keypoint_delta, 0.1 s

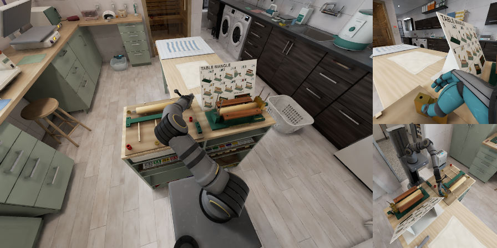R -4 600 699, -41 71 58, 82 0 57, 40, tips 12 13 105, 18 66 106, 4 65 106. Base. Head -13 52. Camera 685, 0 79 62, 100 0 0

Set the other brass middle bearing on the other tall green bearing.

R499523499511499509494498495t500505500i500495500m500495500 B500500500 E500500
